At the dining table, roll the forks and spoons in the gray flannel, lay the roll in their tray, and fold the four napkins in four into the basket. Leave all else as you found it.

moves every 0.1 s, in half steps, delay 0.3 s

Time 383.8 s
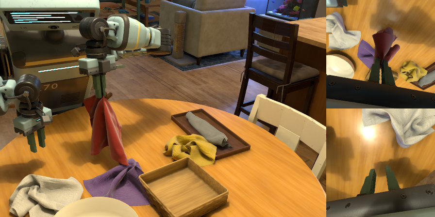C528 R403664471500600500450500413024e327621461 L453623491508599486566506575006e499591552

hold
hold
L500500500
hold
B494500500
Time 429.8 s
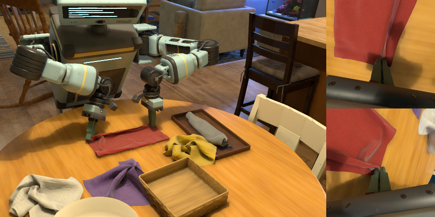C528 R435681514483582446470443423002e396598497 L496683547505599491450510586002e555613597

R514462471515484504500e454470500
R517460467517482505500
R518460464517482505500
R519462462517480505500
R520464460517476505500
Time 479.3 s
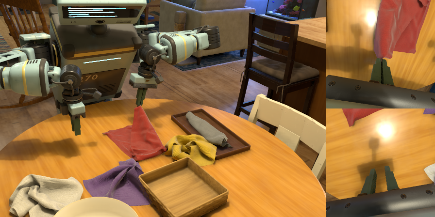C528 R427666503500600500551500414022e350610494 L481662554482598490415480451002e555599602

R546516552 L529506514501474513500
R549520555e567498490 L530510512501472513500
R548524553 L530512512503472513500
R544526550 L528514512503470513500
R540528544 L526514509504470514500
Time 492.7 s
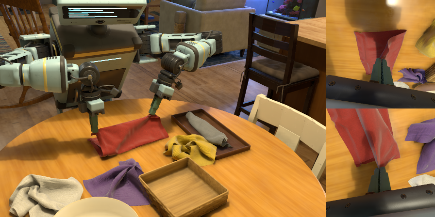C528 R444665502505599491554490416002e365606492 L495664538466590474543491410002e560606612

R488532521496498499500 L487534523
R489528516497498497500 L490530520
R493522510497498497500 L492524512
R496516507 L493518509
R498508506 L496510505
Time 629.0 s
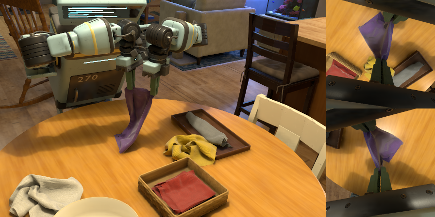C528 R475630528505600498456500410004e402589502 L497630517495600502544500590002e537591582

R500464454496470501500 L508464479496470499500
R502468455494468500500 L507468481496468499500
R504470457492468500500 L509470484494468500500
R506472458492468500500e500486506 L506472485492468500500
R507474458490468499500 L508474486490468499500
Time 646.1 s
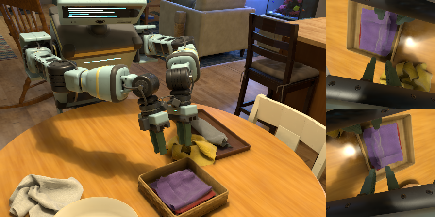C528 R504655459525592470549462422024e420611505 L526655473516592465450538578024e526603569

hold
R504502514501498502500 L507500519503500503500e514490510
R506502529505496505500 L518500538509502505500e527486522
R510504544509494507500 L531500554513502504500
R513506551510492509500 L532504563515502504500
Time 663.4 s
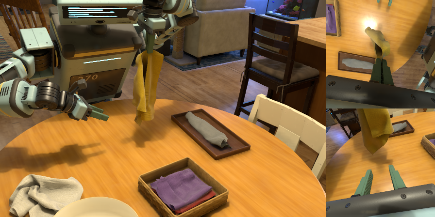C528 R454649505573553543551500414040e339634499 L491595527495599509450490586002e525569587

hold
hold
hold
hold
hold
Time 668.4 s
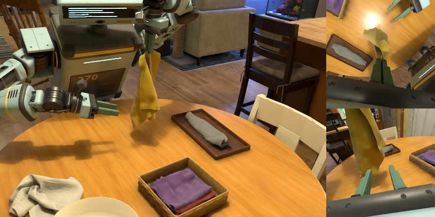C528 R465644507594525522524497403040e337639501 L492595527495599509418490557002e524567588

R519492507502512484500e515544506 L500500500501480496500
R517492507504512487500 L500500500501480498500
R516492502504512487500 L500500500501480498500
R515492500504512487500 L500500500501482498500
R511494499503510490500 L500500500501486498500
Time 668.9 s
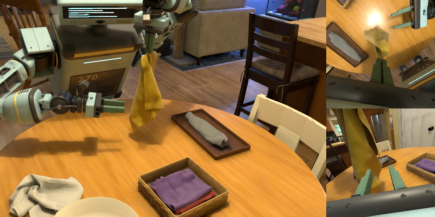C528 R471641509599510510511497401040e339643501 L491595527495599509408492539002e523565589

R507496498502508492500 L500500500500492500500
L500500500500496500500
hold
hold
hold
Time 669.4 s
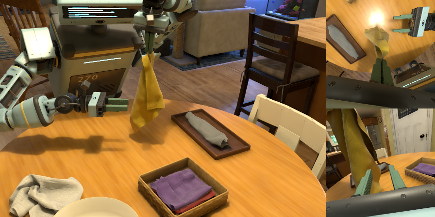C528 R474640509600500501501500400040e345659506 L491595527495599509404493525002e523565590

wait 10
R502500501500500500488
R508500500500494500500
R515500498500488500500
R516500494500486500500
R516502496500488500500
R516500500500488500500
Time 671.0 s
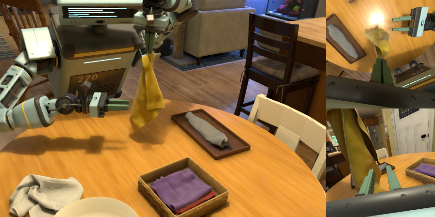C528 R475640509600500504504500400028e345659506 L491595527495599509403493525002e523565590

R515500500500488500500
R515500498500490500500
R514502496502490501500
R513502497501488502500e533398480
R511500497499488502500
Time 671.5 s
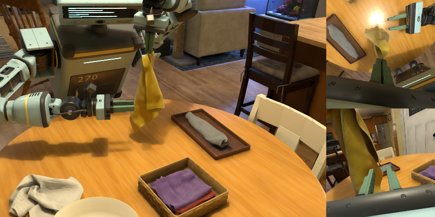C528 R480640509599499514514500401028e348639497 L491595527495599509403493525002e523565590

R518502501499488502500
R526504503499492502500
R532502505
R533502507500498500500
R533502509
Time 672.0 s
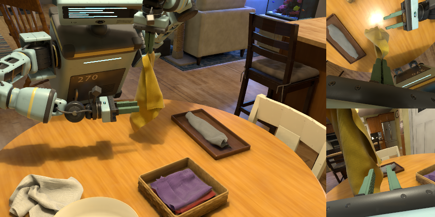C528 R484640508597500525525500403028e356618492 L491595527495599509403493525002e523565590

R531502509500498500500
R528500510500498500500
R524498511
R519500507500498500500
R513502506
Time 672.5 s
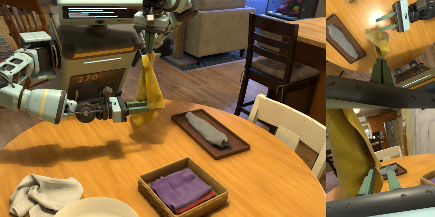C528 R493640510596500527527500404028e364618491 L491595527495599509403493525002e523565590

R509500505
hold
hold
hold
hold
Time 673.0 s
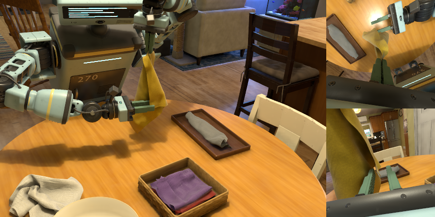C528 R497640512596500528528500404028e369619491 L491595527495599509403493525002e523565590

hold
hold
R500500500500500500495
hold
R500500500500500500495
hold
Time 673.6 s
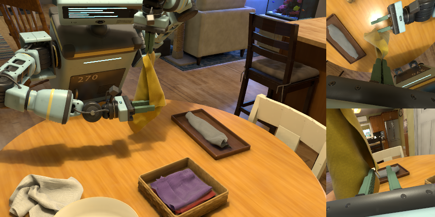C528 R497640512596500528528500404028e369620491 L491595527495599509403493525002e523565590

R500500500500500500495
hold
R500500500500500500496
hold
R500500500500500500497
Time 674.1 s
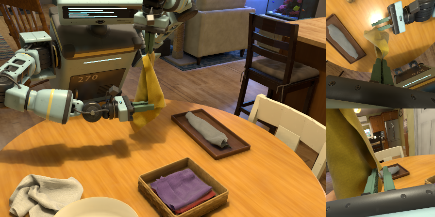C528 R497640512596500528528500404013e369620491 L491595527495599509403493525002e523565590

hold
R500500500500500500497
hold
hold
R500500500500500500504
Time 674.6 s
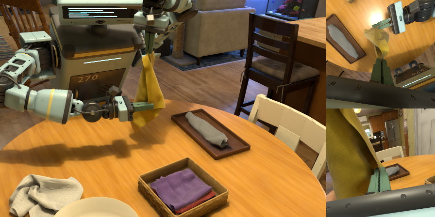C528 R497640512596500528528500404002e369620491 L491595527495599509403493525002e523565590

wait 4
R487498496496498507500 L499500502502504501500
R472496494493496517500 L499500502501508502500
R461492491491494524500 L497500503501510502500
R455490491492494529500 L499500504501512502500
R453488491492494529500 L498502506501514502500
R453488491489494530500e494382542 L496502505499516502500e501498502
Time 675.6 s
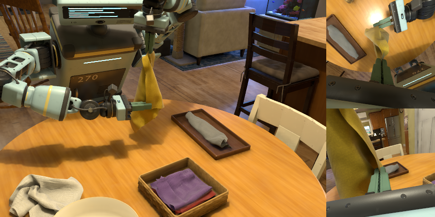C528 R494640511595506529529499404002e368613491 L491595527494599509404492528002e523565589

R455486491489492530500e499390548 L496502505499514502500
R456484494489492530500e501402550 L496500505501514502500
R462486496491494526500e497430541 L498502506501512502500
R467488499494494523500e485464525 L499502504501512502500
R469488500495494524500e473496507 L497502503501512502500
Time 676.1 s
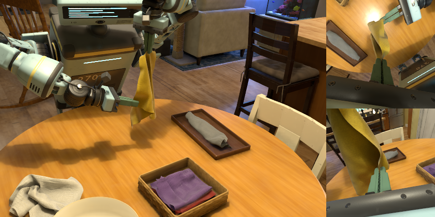C528 R481636508589533533535499406002e365582500 L490595529494599511409490540002e524565589

R468486497494494523500e465510499 L495502503501512502500
R464484494494494523500e467512499 L495502505501512502500
R462482496495494526500e473510501 L496504507501514504500
R459478497494494529500e477506502 L495506509501516504500
R457474498491494531500e485502502 L495506511501516504500
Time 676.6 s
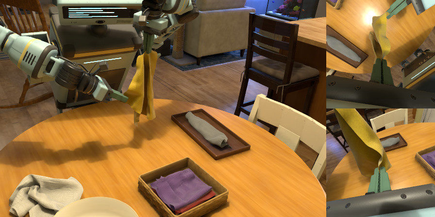C528 R472632508577554535540501408002e359574505 L490596530493599513414487550002e524566589

R456474500491494531500e491500502 L493506510501516502500
R460472501493492531500e499496502 L492506508501516502500
R462470502493492531500e510492503 L492506508501518504500
R465470505493492531500e513490504 L493508509501518504500
R469470508491492531500e520488503 L495508511501516504500
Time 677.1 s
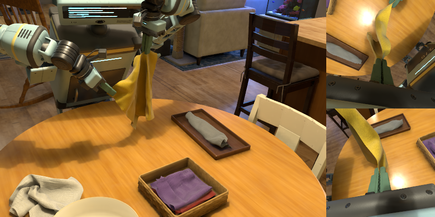C528 R461626507558574534544506411002e354575506 L488597532491599515422484561002e526568589

R470468510491492531500e524486505 L493508510501514504500
R470466510491492531500e528484506 L493508509501514504500
R472464511491492531500e530484504 L493510509501514504500
R472464511491492531500e532484505 L493510509501514504500
R474464511491492531500e536484506 L492512508501514504500
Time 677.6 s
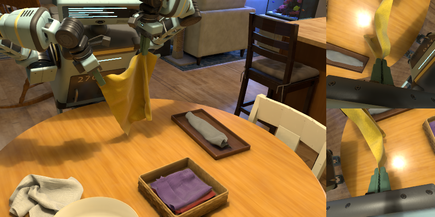C528 R451618508533589531548513413002e357572507 L486599535490598517433481572002e528570589

R476462512492492529500e535484508 L492514508503514505500
R478464511492494527500e535486508 L493512509501514504500
R482468512493494525500e531488507 L494510507501512502500
R487474511497494520500e528490506 L496508505501508502500
R490480507498496514500e519492505 L496506505501506502500
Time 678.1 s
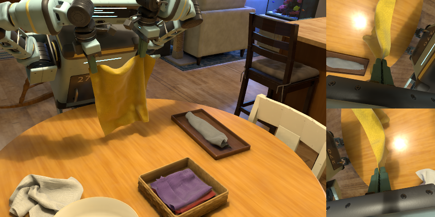C528 R444608511505597525549520415002e366568509 L484602537488597519444477580002e530572588

R493488504498498508500e512496503 L498504501499504502500
L498502499
R500500500499500502500
hold
hold
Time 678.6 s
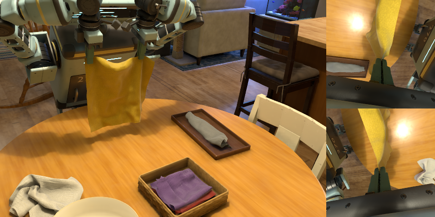C528 R441601513488597521549524416002e372566510 L483604538488597521451476584002e531573588

hold
hold
hold
hold
hold
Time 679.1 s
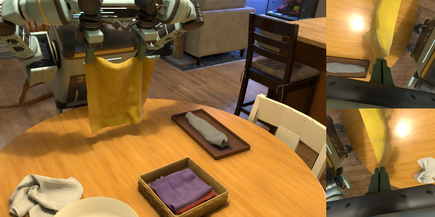C528 R441601513488597521549524416002e372566510 L483604538488597521451476584002e531573588

hold
hold
hold
hold
L501500502500500500509
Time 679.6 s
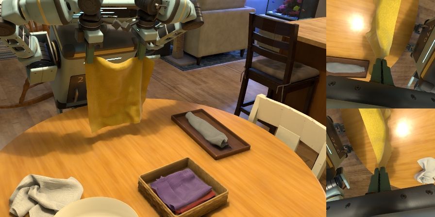C528 R441601513488597521549524416002e372566510 L483604538488597521451476584002e531573588

L505500504
L511500505
L514500508
L514500508
L510500507
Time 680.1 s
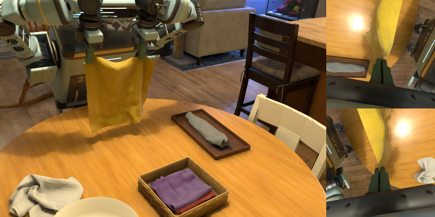C528 R441601513488597521549524416002e372566510 L484604538488597520451476584002e531573588

L507500504
hold
L502500501
hold
hold
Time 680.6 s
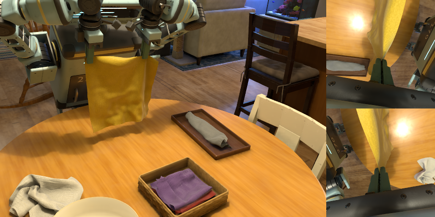C528 R441601513488597521549524416002e372566510 L486604540487597521451476584002e534574590

hold
hold
hold
L503500503
L507500504
L512500508
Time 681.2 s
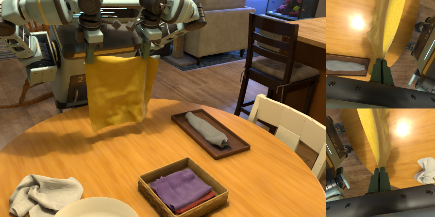C528 R441601513488597521549524416002e372566510 L487604540488597521451476584002e534574590

L514500508
L514500508
L512500508
L511500505
L509500505
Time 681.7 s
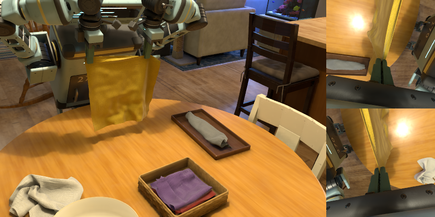C528 R441601513488597521549524416002e372566510 L489604542487597520451476584002e536575592

hold
hold
L504500501
hold
hold
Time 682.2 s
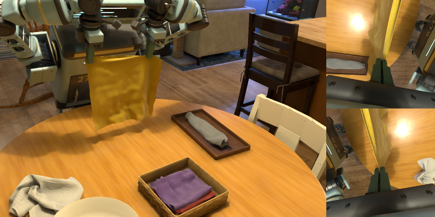C528 R441601514488597521549524416002e372566510 L490604543487597520451476584002e537575593

hold
hold
hold
hold
hold
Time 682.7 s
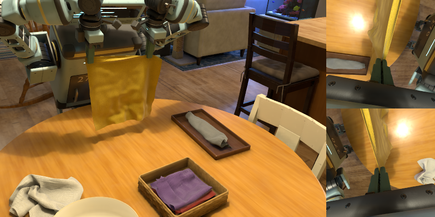C528 R441601514488597521549524416002e372566510 L490604543487597520451476584002e537575593

hold
R488502507501500502500 L491504510502500499504
R477506516503500503500 L477506516506500500500e494494500
R468512524507500504500 L463512521508500502500e493496496
R465518528509500507500 L459520522509500505500e496502493
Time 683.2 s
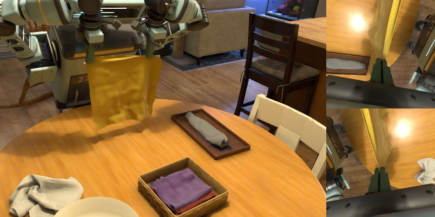C528 R441601514488597521549524416002e372566510 L490604543487597520451476584002e537575593

R473530523510500507500 L465534519511500505500e501512490
R484542514511500505500 L476544510511500505500e506522487
R496550501 L492550498e510524488
R505554491 L503552488e511524491
R512550479498500499500 L512550480498500499500e508522492
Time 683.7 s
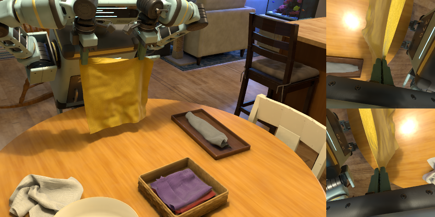C528 R435604519485595526548530418002e367567509 L483608547485595526452470582002e536575592

R516546471494500498500 L516546471496500499500e505522489
R522540465495500496500 L518540464494500498500e503520488
R523536461495500496500 L521536462495500496500e499516487
R524534459495500496500 L523534461495500496500
R524532459495500496500 L521532460493500496500
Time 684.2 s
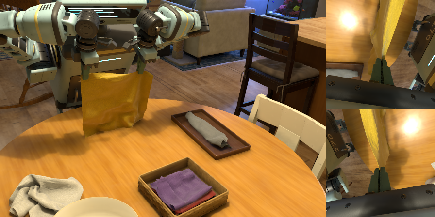C528 R436619516484595528547532418002e367573505 L483622544484594528452467581002e538582589

R524534459495500496500 L521534460493500496500
R524536459493500496500 L523536461495500496500
R522536458493500496500 L523536461494500498500
R523534461493500496500 L521534460492500498500e497514489
R523534461493500496500 L521534460493500496500e493510488
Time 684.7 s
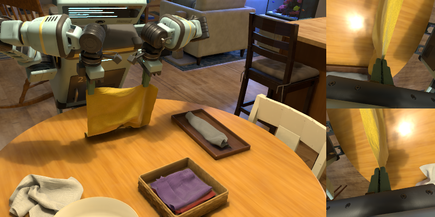C528 R442628505487596524549527417002e372577502 L489632534487596523451473583002e538587585

R524534459493500496500 L521534460493500496500e492512485
R524534459495500496500 L521534460493500496500
R524532459493500496500 L524534459493498496500
R524532459493500496500 L524532459493500496500
R524530457493500496500 L524530457493500496500
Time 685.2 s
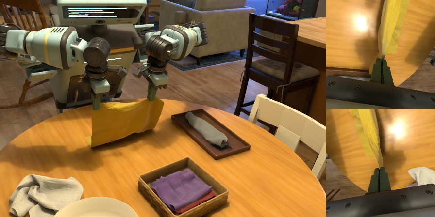C528 R448637496490598518549521416002e377582500 L494640524489598519451478584002e537591581

R525528455493500496500 L524528457491500495500
R525528455491500495500 L524528457491500495500
R524532459491500495500 L521530460491500495500e488510484
R520534466491500495500 L518536466493500496500
R512536480491500495500 L510536480491500495500
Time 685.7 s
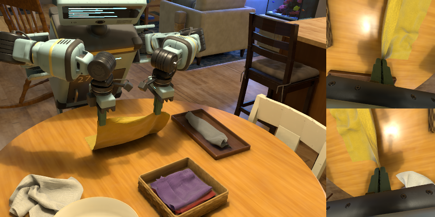C528 R455646483493599512550514414002e384587498 L501650512493599512450486586002e535596577

R503536497493500496500 L504536495493500496500
R496528507495500496500 L499528504495500496500
R495520509497500497500 L496520505496500499500
R496510505 L499510504
hold
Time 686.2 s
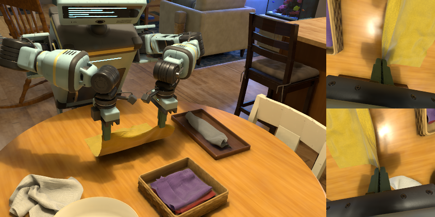C528 R459655476497600505550506414002e387591497 L505658505497600505450494586002e534600575

R500500500 L500500500
hold
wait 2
R493500509496500499500 L493500509499498498500
R487500517495498496500 L489500518
R480500528493498496500 L483500524
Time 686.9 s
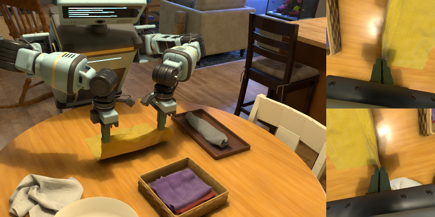C528 R458658478498600503550504414002e385592496 L505662506498600503450496586002e535601576

R478502533491498495500 L479500530498498499500e512486516
R476504535491498493500 L477502531496498499500
R476504533491498493500 L476502533496498499500
R474506532491500495500 L476504533
R474508532491500495500 L476504533
